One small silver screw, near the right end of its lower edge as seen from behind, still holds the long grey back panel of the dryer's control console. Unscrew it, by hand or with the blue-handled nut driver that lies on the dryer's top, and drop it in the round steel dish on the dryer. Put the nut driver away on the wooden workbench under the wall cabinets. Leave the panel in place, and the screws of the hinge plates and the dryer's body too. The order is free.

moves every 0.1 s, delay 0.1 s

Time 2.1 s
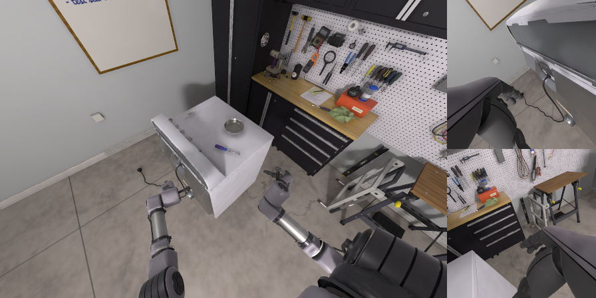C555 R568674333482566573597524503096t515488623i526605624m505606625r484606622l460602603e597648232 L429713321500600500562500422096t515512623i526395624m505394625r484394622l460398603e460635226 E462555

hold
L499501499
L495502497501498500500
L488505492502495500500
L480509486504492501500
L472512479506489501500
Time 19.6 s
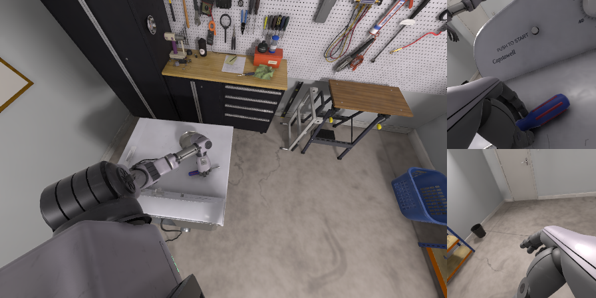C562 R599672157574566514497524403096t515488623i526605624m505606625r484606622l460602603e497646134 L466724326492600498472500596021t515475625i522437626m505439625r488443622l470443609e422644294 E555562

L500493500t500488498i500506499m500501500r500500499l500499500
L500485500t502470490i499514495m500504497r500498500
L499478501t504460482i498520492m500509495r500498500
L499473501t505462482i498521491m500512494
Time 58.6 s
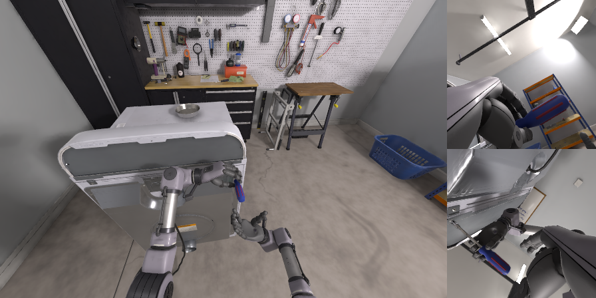C540 R525640317500400509400500500096t515488623i526605624m505606625r484606622l460602603e560651239 L513618337586551495448585486016t514471624i522440625m505440625r489447621l470444609e454632261 E500540

L499503501503499492500t507459480m500513494
L499504501503499491500
L499504501503499490500
L499503501503499490500
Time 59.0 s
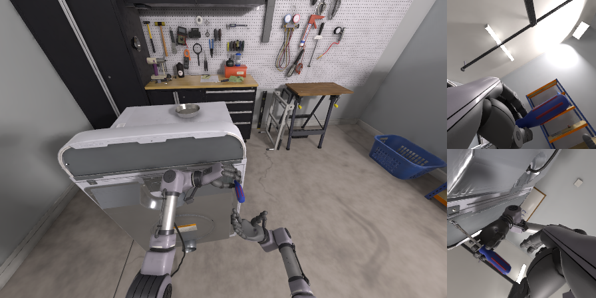C540 R525640317500400509400500500096t515488623i526605624m505606625r484606622l460602603e560651239 L513618337590544497456589488016t515471624i522440625m505440625r489447621l470444609e452634260 E500540

L499503501502499490500
L499503501502499490500
L499503501502499490500
L499503501502499490500
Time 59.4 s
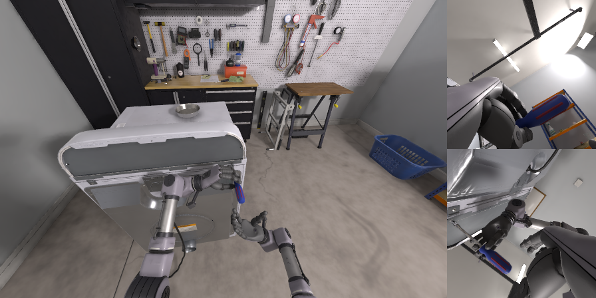C540 R525640317500400509400500500096t515488623i526605624m505606625r484606622l460602603e560651239 L513619337595531500469595491016t515471624i522440625m505440625r489447621l470444609e451635259 E500540

L499503501502499489500
L500503501503499489500
L500503501503499490500
L500503501502500490500
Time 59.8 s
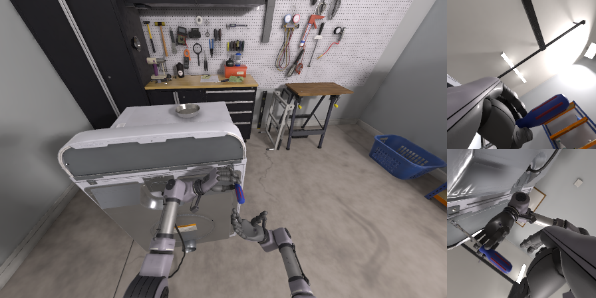C540 R525640317500400509400500500096t515488623i526605624m505606625r484606622l460602603e560651239 L513620337599516502484599495016t514471624i522440625m505440625r489447621l470444609e450635259 E500540

L500504500502500490500
L500503500502500490500
L500503500502500491500
L500502500501500494500
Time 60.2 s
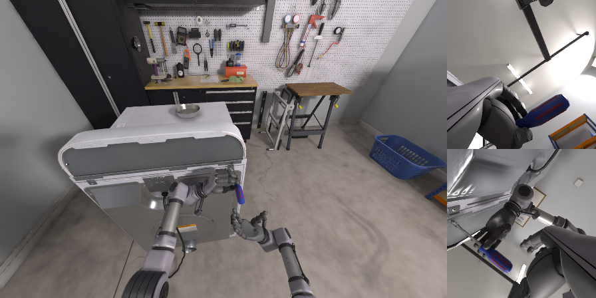C540 R525640317500400509400500500096t515488623i526605624m505606625r484606622l460602603e560651239 L513620337600501503499600498016t514471624i522440625m505440625r489446621l470444609e451632261 E500540

hold
hold
R496497502500500502500t500502501i500499501m500498500r500498500l500499501 L500500500500500501500
R492494505499500505500t500505501i500495501m500495500r500495500l501496502 L501500500500500502500
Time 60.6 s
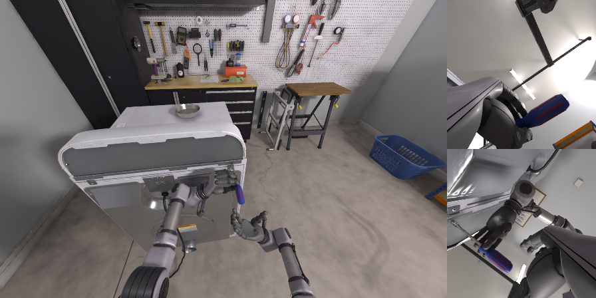C540 R525640317500400509400500500096t515488623i526605624m505606625r484606622l460602603e560651239 L513621337600496503504600499016t514471624i522440625m505440625r489446621l470444609e451631262 E500540

R488490508499500507500t500508501i499492501m500492500r501492500l501494503 L500500500500499503500t508459480
R486488509499500508500t500509501i499492500m500490500r501491500l501493503 L500500500499499503500
R484486511499500510500t500510500i500495498m500489500r501490500l501494503 L500500501499499503500
R482485512499500511500t500510500i500497498m500489500r501490500l501494502 L501500501500500503500
